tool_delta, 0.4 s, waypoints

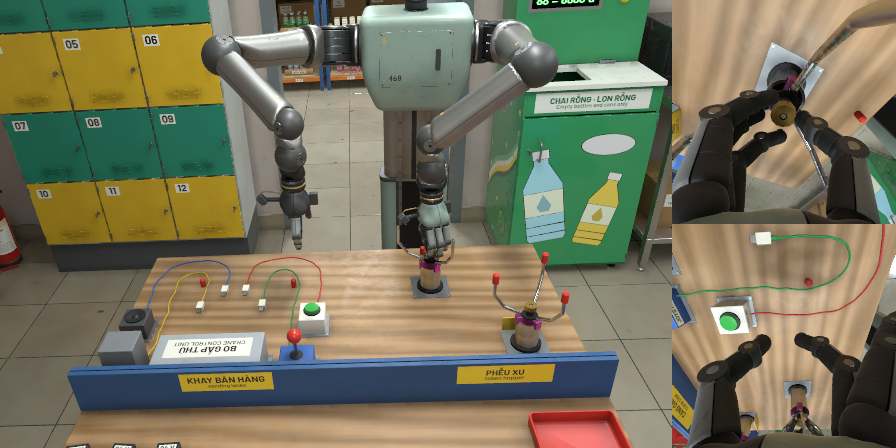R -141 803 1293, 0 100 0, 0 0 100, 24, tips 0 -23 144, 23 99 132, 0 19 146, -23 102 130. L 208 872 1319, 2 100 -4, -33 5 94, 31, tips 0 21 144, 23 -14 144, 0 -28 148, -23 -3 140. Base. Camera 996, -3 51 86, 100 5 0

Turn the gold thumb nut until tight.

R525543592500499515502t500501500i500503497m500502501r500500499 L501497474500500502509t500508501i500488502m500499499r500478506 B500500500
